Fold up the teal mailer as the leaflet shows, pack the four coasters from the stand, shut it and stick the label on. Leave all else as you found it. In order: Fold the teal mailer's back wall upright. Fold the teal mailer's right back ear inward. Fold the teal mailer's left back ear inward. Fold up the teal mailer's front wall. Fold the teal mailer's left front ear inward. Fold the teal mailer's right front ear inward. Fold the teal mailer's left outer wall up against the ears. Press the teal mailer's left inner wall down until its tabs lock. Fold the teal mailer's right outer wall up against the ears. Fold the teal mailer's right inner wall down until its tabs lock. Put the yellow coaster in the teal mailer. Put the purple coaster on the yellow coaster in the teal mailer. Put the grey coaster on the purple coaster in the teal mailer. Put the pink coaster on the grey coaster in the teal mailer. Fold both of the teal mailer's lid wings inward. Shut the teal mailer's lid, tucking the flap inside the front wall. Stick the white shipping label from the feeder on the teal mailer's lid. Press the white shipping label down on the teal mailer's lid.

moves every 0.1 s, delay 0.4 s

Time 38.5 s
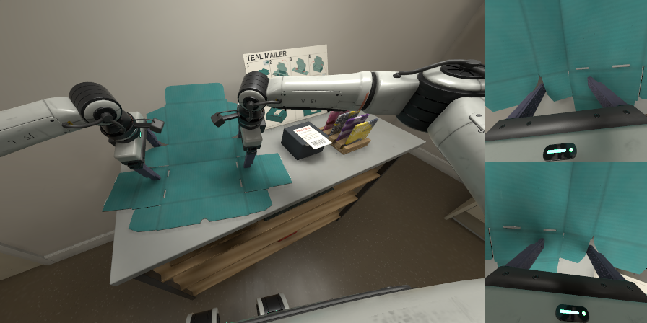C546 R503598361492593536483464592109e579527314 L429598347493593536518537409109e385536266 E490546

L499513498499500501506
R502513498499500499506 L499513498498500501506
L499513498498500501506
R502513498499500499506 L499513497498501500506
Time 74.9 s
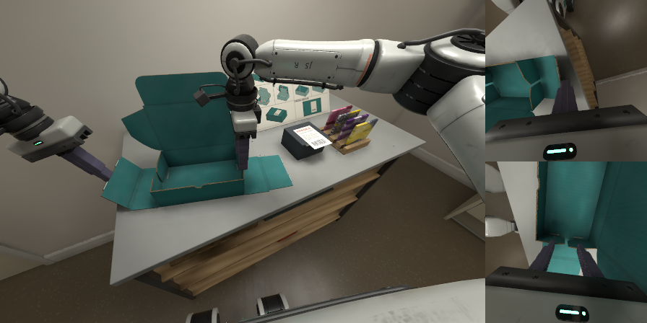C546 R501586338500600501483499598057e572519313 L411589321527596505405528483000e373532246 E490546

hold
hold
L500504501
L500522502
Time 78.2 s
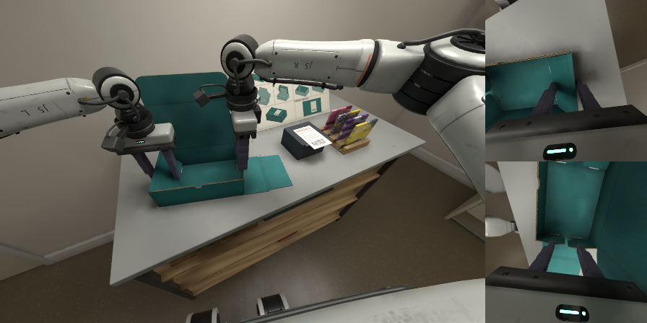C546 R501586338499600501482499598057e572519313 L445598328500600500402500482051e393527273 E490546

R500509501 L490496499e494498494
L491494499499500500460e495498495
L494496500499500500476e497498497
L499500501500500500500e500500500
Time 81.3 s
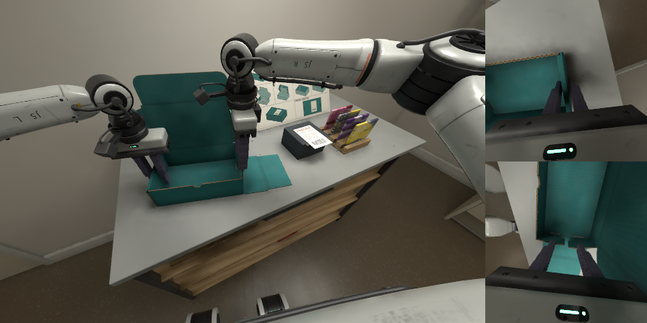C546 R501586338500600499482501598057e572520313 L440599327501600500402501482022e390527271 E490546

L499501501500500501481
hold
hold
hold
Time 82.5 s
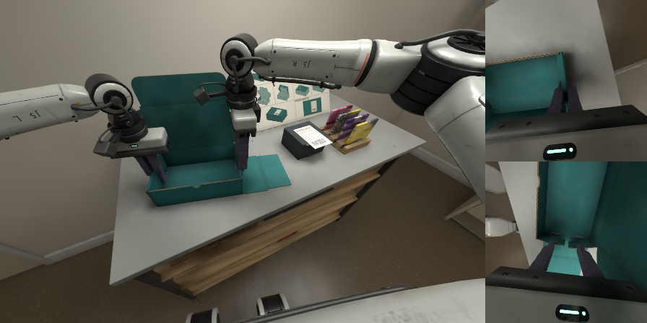C546 R501586338500600499482501598057e572520314 L439599327500600500402500482008e390527271 E490546

hold
hold
hold
hold
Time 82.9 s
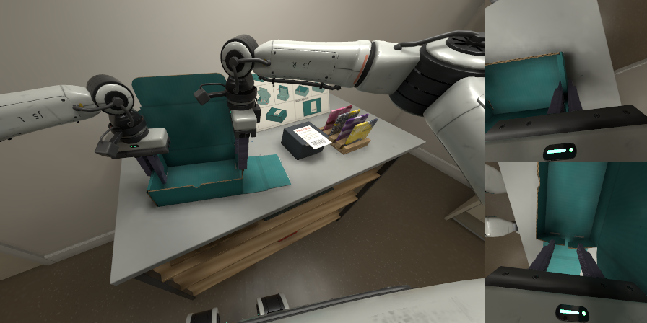C546 R501586338499600499483501598057e571520314 L439600328500600500402500482009e390528272 E490546

R506497499500499499494 L501515501
R512484498501496501460 L501506501
R523478497504488505460 L502504501
R534482496506480506460 L501504500
R534492499504475504460
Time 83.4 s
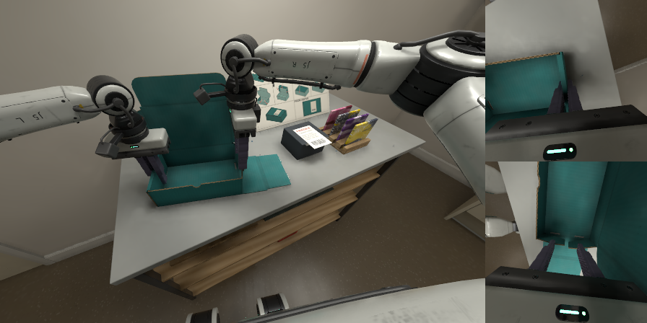C546 R501586338499600499482501598058e571520314 L439600328499600501402499482009e390528272 E490546

R528499503502473500476e527503491
R525503505500472498500e519503493
R524504506500472498500
R523506507500473498500
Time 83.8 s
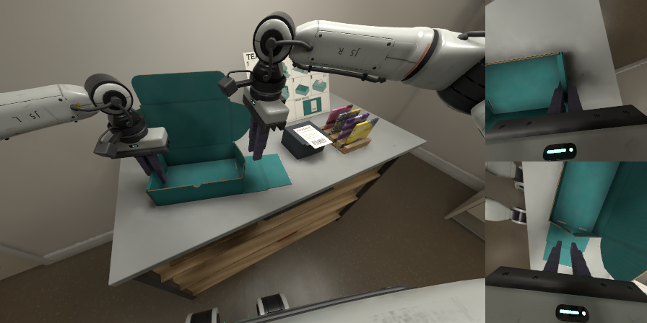C546 R513578336492600505462493592017e586518310 L439599327500600501402500482009e390527270 E490546

R521507507500473498500
R520508508500472497500
R519509508501472497500
R517511508501472497500
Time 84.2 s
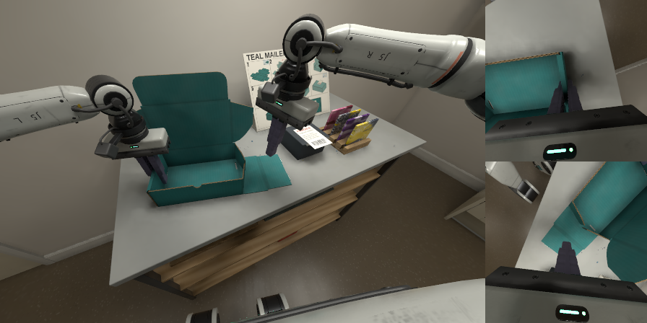C546 R524580338492600503427492568000e596520306 L440600327500600501402500482009e390528270 E490546

R517511509500472497500
R517512509500472497500
R516514509500474497500
R514525508500478497500e503507499
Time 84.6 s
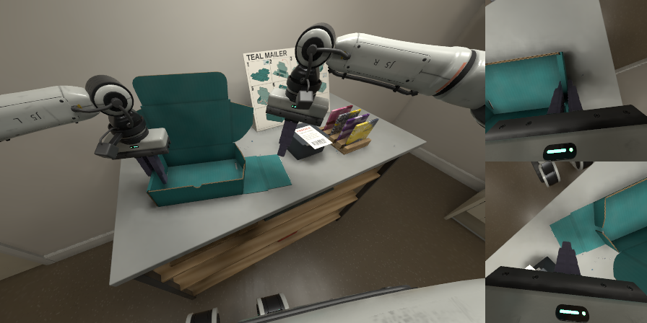C546 R532583341495600501405495532000e600523305 L440600327500600501402500482009e390528270 E490546

R510536505500484498500 L500504499499500500500
R504538503501492499500
R499533501501497500500
R494519499
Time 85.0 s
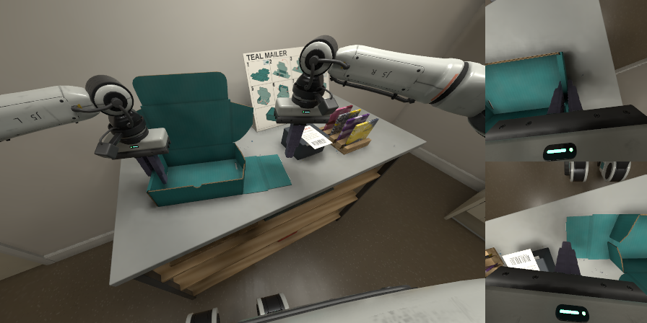C546 R539589345499600500400499493000e602527304 L440600327500600501402500482009e390528270 E490546

R491506498
R491501499
R493500499500500500500
R494493499500500497500
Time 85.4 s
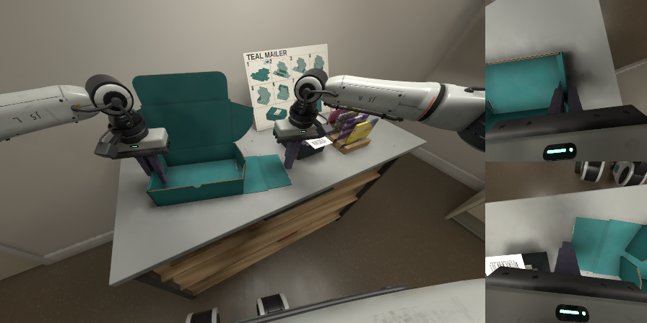C546 R541604346500600500402500481000e603532304 L440600327500600501402500482009e390527270 E490546

R494483499501500493500
R492476499503500487500
R489475498504500482500
R487476498504500477500e448474515
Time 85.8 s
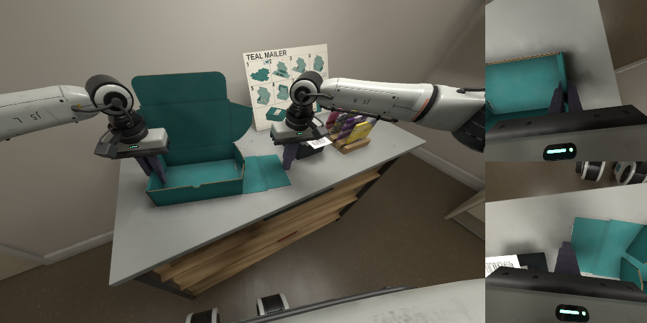C546 R539604346503600500402503482000e601532305 L439600327499600501402499482009e390527270 E490546

R485477497504500475500e439468511
R484480497504499477500e438470505
R486486498504499480500e441476500
R487490498503500482500e446483496
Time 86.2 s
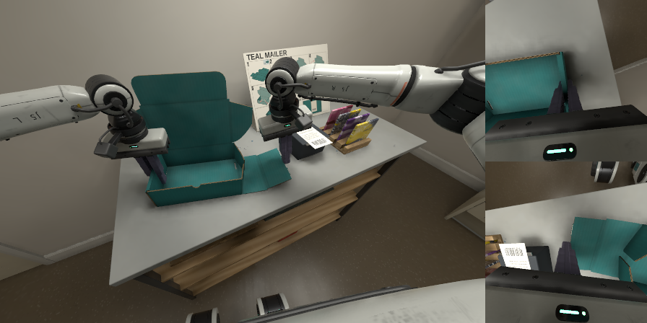C546 R538594345526596505405527483000e590526310 L439600327499600501402499482009e390527270 E490546

R487491498503500484500e451490494
R491495499502500490500e470495495
R498499500501500499500e494496498
R509505502499500511500e527490500
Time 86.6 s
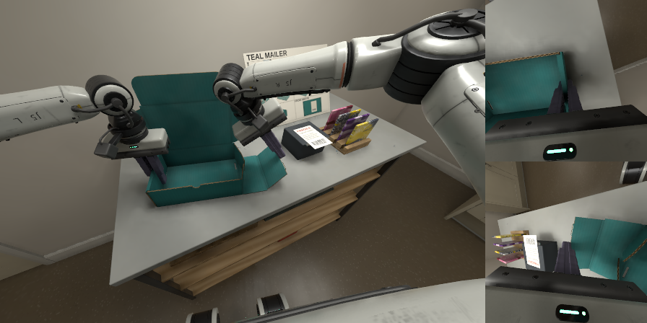C546 R533587345558581510421559485000e564514312 L439600327499600501402499482009e390527270 E490546

R517510503496499520500e554489499
R519515504495500524500
R516519503495500525500
R513521503496500525500e563517493
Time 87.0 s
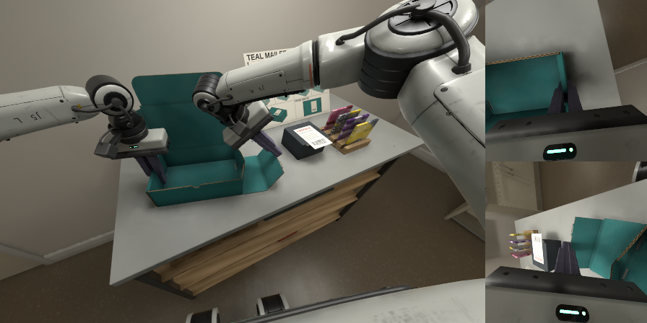C546 R531585344565575512427567486000e551511311 L439600327499600501402499482009e390527270 E490546

R511524502496500524500
R506527501495500524500
R502526501495500523500
R500517500497501514500
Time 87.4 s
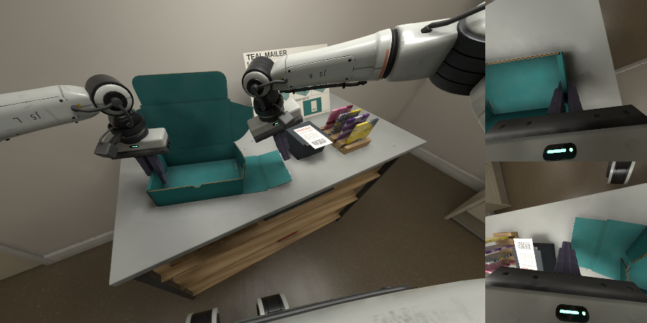C546 R538592346535593507408536482000e577510310 L440600327500600501402500482009e390527270 E490546

hold
hold
hold
hold
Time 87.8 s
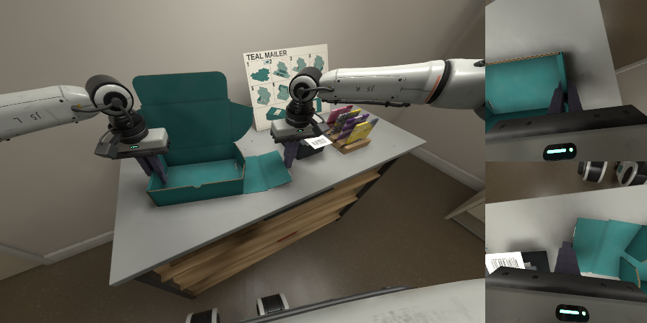C546 R541603346502600500402502481000e599521305 L440600327500600501402500482009e390527270 E490546

hold
hold
hold
hold
R493486498500500503500
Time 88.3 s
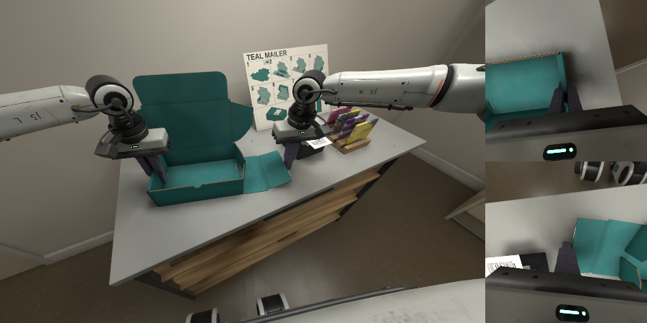C546 R540603346500600500402500482000e601522304 L440600327500600501402500482009e390527270 E490546

R483471496499499508500
R473467495497499517500
R468473494495500523540 L500504500
R478484496497500517540
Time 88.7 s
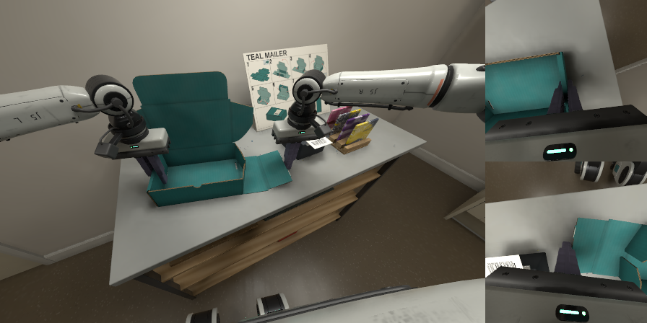C546 R540603346501600500402500482000e601522304 L440600327500600501402500482009e390527270 E490546

R491495499499500507540
R497501500499500501540
R499502500499500500540
R499502500500500500539
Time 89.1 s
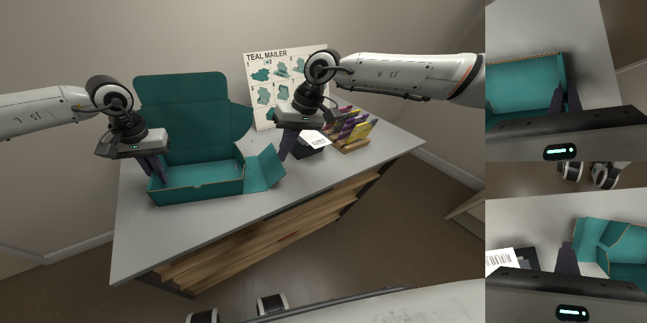C546 R531590344479598496404478482000e605522302 L440600327500600501402500482009e390528270 E490546

hold
hold
R500504500
R500521500
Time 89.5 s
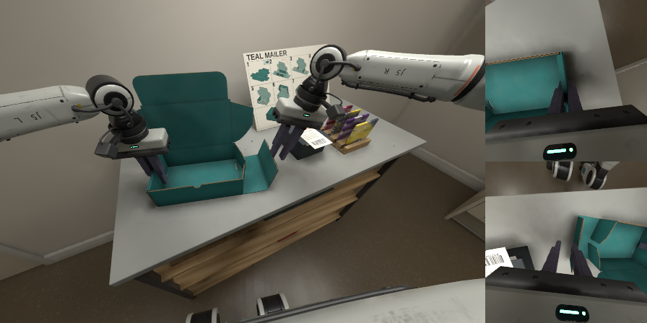C546 R529589343473596495405473482038e606522301 L440600327500600501402500482009e390527270 E490546

R499535500e499511503
R494520499499500502500e497505503
R488494498499500504500
R480480497499500509500
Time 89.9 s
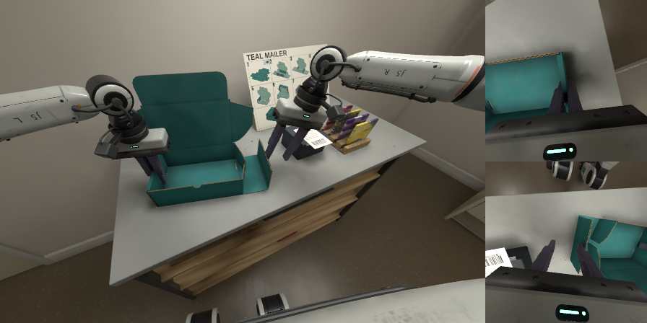C546 R528589343473596495405473482055e606523301 L440600327500600501402500482009e390527270 E490546

R473479496498500514500
R469482495497500516500
R467486495497499514500
R467490495498499510500
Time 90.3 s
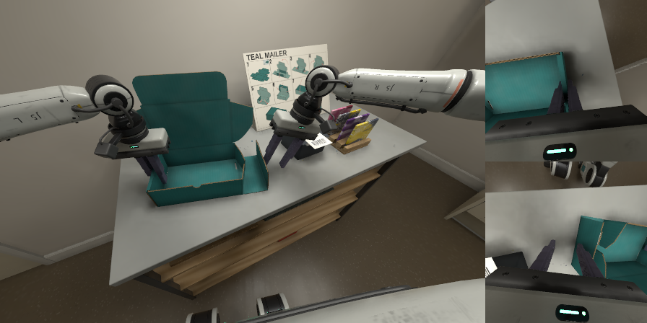C546 R526596343470595494406470483055e606525302 L439600327500600501402500482009e390527270 E490546

R468493495499500507500
R470497494e487498508
R472500495e484495509
R473502495500500499500
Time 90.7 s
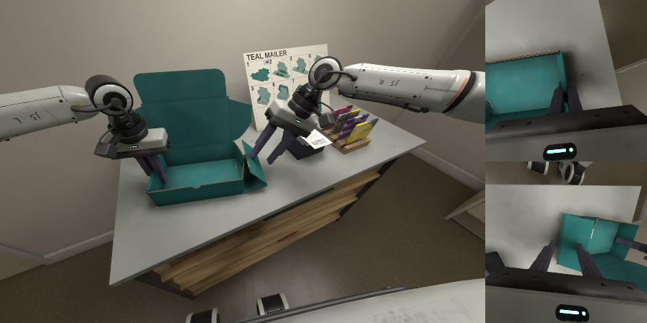C546 R514588340452587491414451484055e606527302 L439600327500600501402500482009e390528270 E490546

R475505496
R485503498
hold
hold
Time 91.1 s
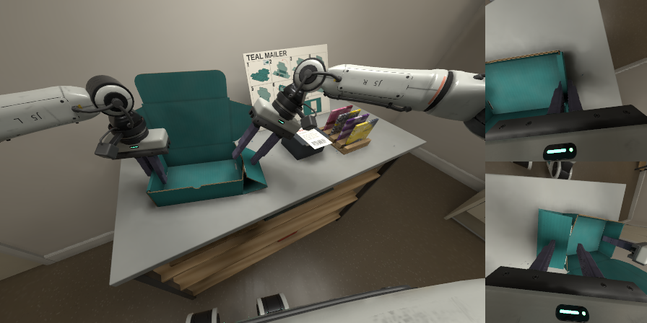C546 R501586338447584490417446484056e600527305 L439600327499600501402500482009e390528270 E490546

R509493502499500503540
R519487504499501506540
R525492505499501508540
R526502505498501509540
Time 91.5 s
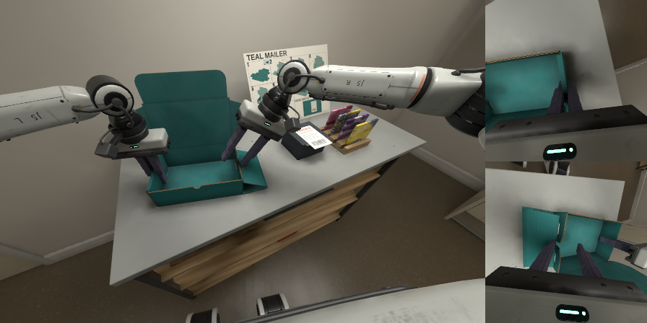C546 R495587337448585490416447484056e595526308 L439600327500600501402500482009e390528270 E490546

R525510505498500508540
R523514504499500507535
R513510502
R504504501
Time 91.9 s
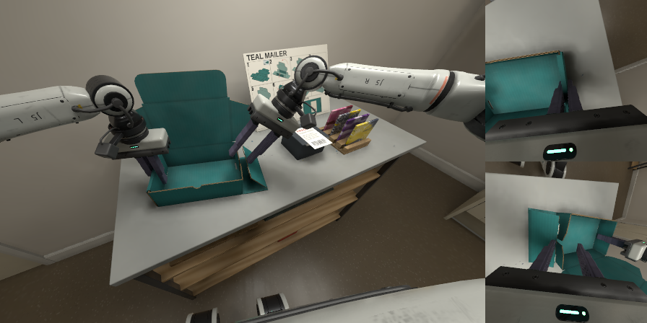C546 R502584338442581490421441486064e603529304 L440600327500600501402500482009e390528271 E490546

hold
hold
hold
hold
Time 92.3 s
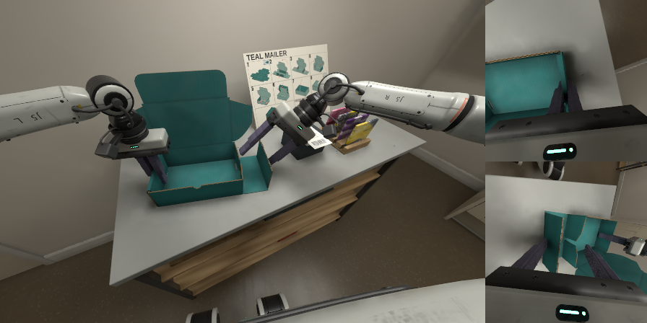C546 R510588340434574489427433487097e612535298 L439600327500600501402500482009e390528270 E490546

R498508501
R495514501e496503504
R493511500e496502504
R492504499e495500504
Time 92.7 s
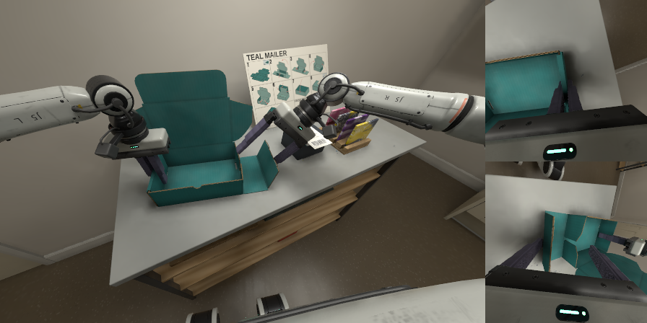C546 R511588340434574489427433487120e612535298 L440600327500600501402500482009e390528270 E490546

R494501499e497500502
R497499500e498499501
R494495499e497496502
R489489499
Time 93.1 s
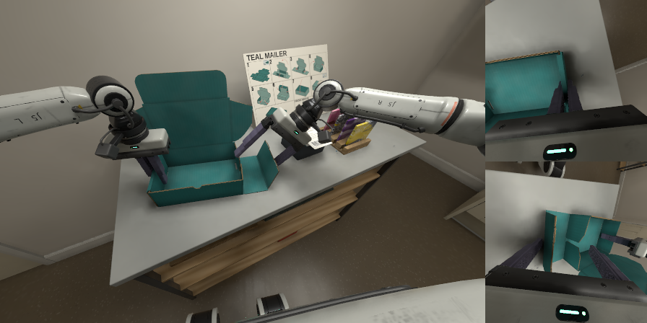C546 R509592340434575489427433487120e610536299 L440600327500600501402500482009e390528270 E490546

R483484497
R479481496499499504500
R475478495498499511500
R473478495497500519500
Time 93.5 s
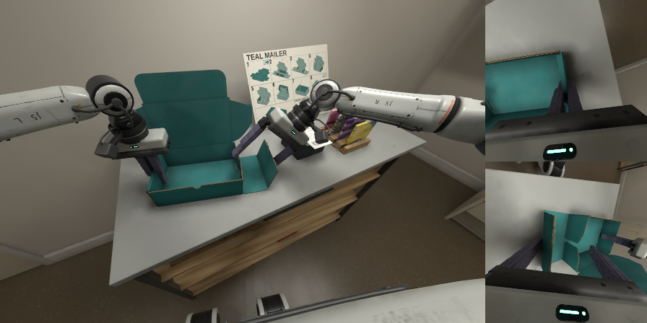C546 R507591339435575489426434487121e609535300 L439600327499600501402500482009e390527270 E490546

R473482494495500526500
R475490494494499528460
R483506496496499520460
R491520497498500510460
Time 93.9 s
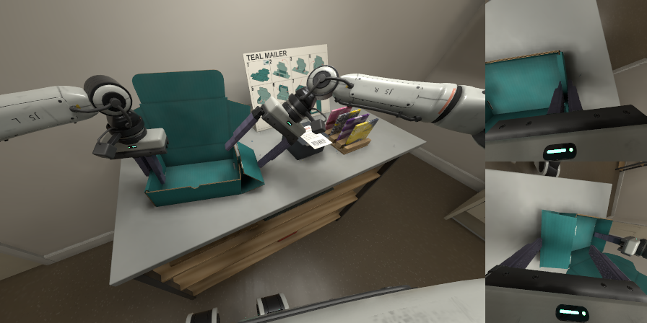C546 R502583339433573488428432487121e607532302 L438600327499600501402499481009e390528270 E490546

R497528498499500504460
R499523499500500502472
R503522499500500499500
R503518500
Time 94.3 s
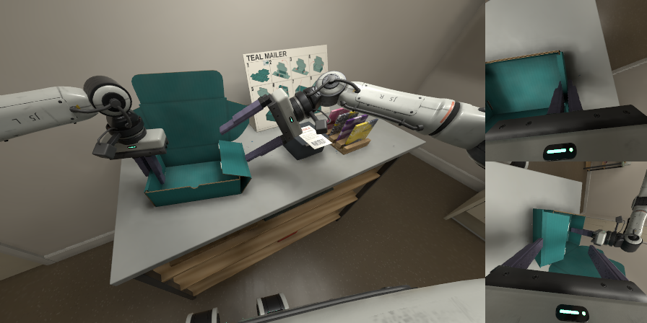C546 R496573338415551485450414491117e610540300 L438600328499600501402499481009e390528271 E490546

R502507501
R500503500501500499500
R497504500502500491500e493485507
R495507499503500483496e486473513
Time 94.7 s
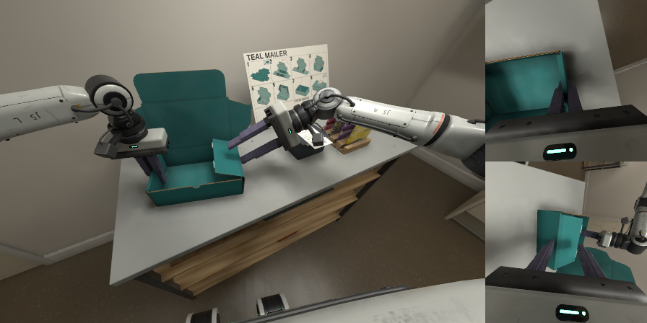C546 R497581338415550485451413492062e610544299 L439600327499600501402499481009e390527270 E490546

R495507499503500479500
R496508499503500479493
R496507500503500479500
R496506500504500480500
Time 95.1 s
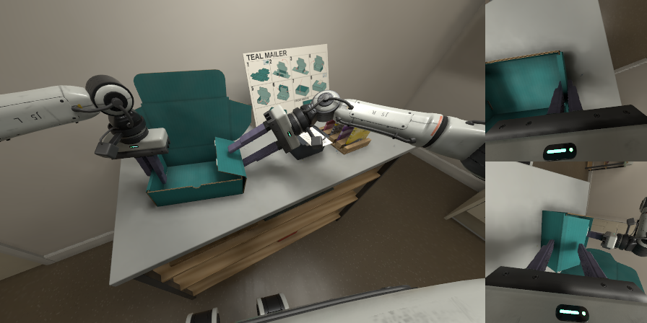C546 R497584338418555485446416490062e610542299 L439600327499600501402499481009e390528270 E490546

R498504501503500487500
hold
hold
hold
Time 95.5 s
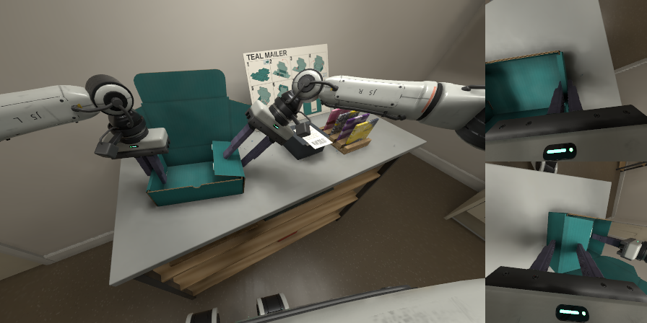C546 R495586337439578488423438486055e600530306 L439600327499600501402500481009e390527270 E490546

hold
hold
R499505500501500490500
R498508500503499479497
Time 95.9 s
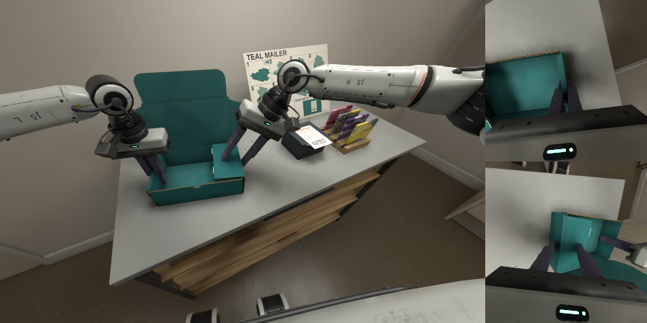C546 R495587337448585491416447485055e595526308 L439600327499600501402500481009e390527270 E490546

R498508500505499474500
R500509501505499474496e447473507
R500512502505500476500
R500516501504500479497
R501525501502500487500
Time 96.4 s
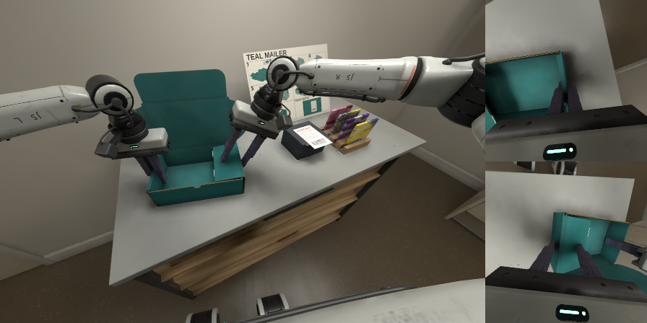C546 R494589337461592492410460483055e588521310 L440600327500600501402500481009e390527270 E490546

R500529500
R501522500
R501508501500499500478
R505500502
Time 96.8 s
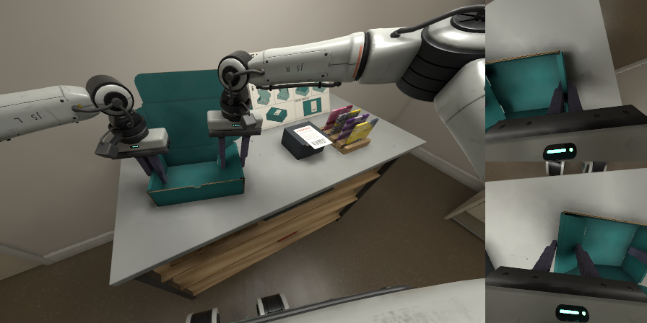C546 R494593338496600499402496481048e566513312 L440600327500600501402500481009e390527271 E490546

R504498501500500501490
R507496501500500500490
R508495502500500499490
R506496502501500498490
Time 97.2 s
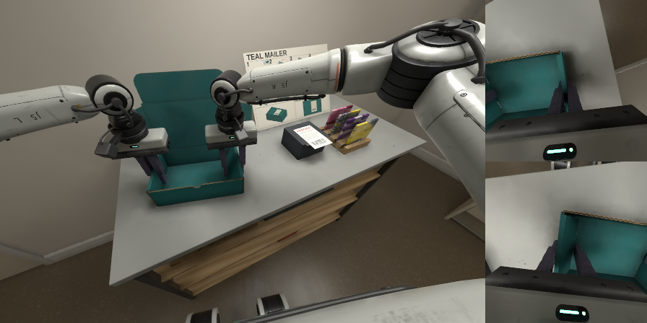C546 R495601338501600500402501481032e563516313 L439600327499600501402500481009e390527270 E490546

R503499501501500498490
R501505501500500499490
R501512501500500499491
R500515500501499499492
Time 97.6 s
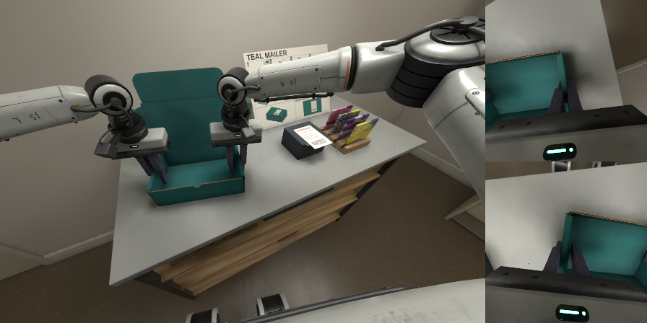C546 R498600338499600499402498481023e567516313 L440600327501600501402501481009e390528270 E490546

R500516500500499499493
R499517500500500499494
R498516499499500499495
R498515499499500500495
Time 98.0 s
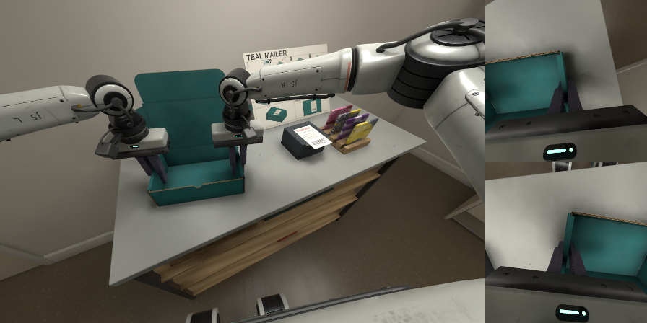C546 R498601338499600499402499481014e567516313 L440600327500600501402500481009e390528271 E490546

hold
hold
hold
hold
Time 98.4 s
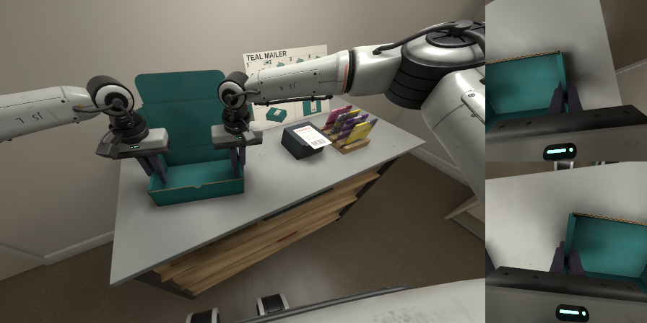C546 R499602339501600501402501481009e566517313 L440600328500600501402500481009e390528271 E490546

R505513495 L507504497
R513510492 L514503494499502500500
R519508489499501500500 L521503491
R520506489 L521503492499502499500
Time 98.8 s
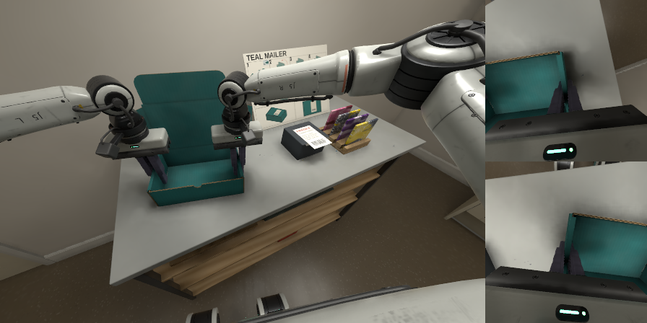C546 R499602339501600501402501481009e566517313 L440600328500600501402500481009e390528271 E490546

R519504490499501500500 L520503493499503499500
R517502491499501500500e515494496 L518502493
R511501494e508495497 L512502495
hold
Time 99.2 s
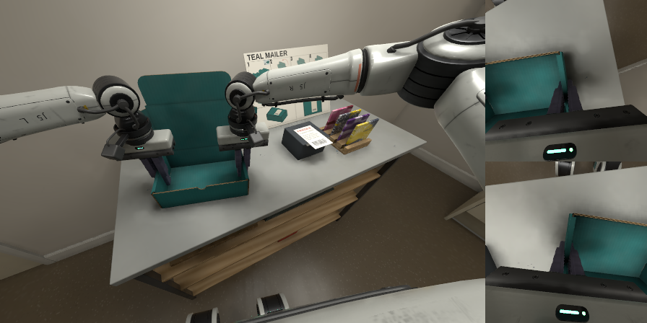C546 R503602337500600501402500482009e572516312 L444600326499600501402499482009e392527272 E490546

hold
hold
L500500500500500500500
hold
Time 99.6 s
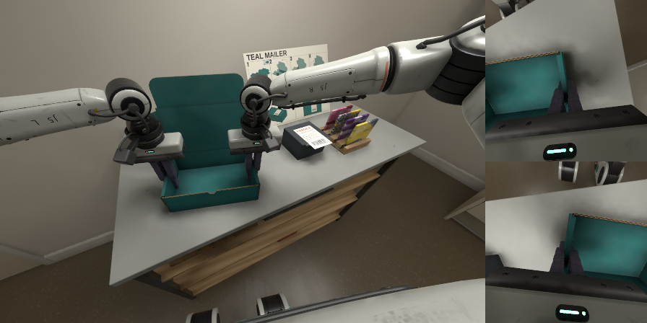C546 R510602333500600501401500483009e579514311 L450600323499600501401500483009e394527274 E490546

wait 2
R499501499499500500521 L501501500500501500521
L501501500499501500500
R499500500
R499495500499499500527 L501496498
R500473501 L502474491
R501450501500501500540 L502452484500498499540
